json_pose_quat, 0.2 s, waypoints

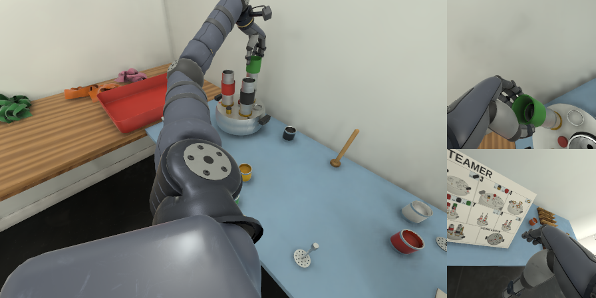R 451 -400 265, 0 0 -100, 100 0 0, 96, tips 15 -12 123, 21 106 124, 4 106 125, -13 107 122, -28 104 102. L 389 792 277, -1 1 -100, -87 -50 0, 52, tips 15 -12 125, 21 -80 126, 4 -78 125, -12 -73 122, -27 -75 109. Base. Head 75 45. Camera 71 79 539, 18 68 -71, 97 -26 0
{"right": {"position": [0.451, -0.400, 0.265], "rotation": [0.000, 0.707, 0.707, 0.000], "gripper": 0.096, "thumb": [0.015, -0.012, 0.123], "index": [0.021, 0.106, 0.124], "middle": [0.004, 0.106, 0.125], "ring": [-0.013, 0.107, 0.122], "little": [-0.028, 0.104, 0.102]}, "left": {"position": [0.389, 0.792, 0.277], "rotation": [0.003, -0.866, 0.499, 0.009], "gripper": 0.052, "thumb": [0.015, -0.012, 0.125], "index": [0.021, -0.080, 0.126], "middle": [0.004, -0.078, 0.125], "ring": [-0.012, -0.073, 0.122], "little": [-0.027, -0.075, 0.109]}, "base": [0.000, 0.000, 0.000], "head": [1.309, 0.787]}

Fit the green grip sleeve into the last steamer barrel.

{"right": {"position": [0.451, -0.401, 0.265]}, "left": {"gripper": 0.037, "thumb": [0.017, -0.030, 0.122], "index": [0.021, -0.068, 0.125], "middle": [0.004, -0.072, 0.124]}, "head": [1.307, 0.787]}
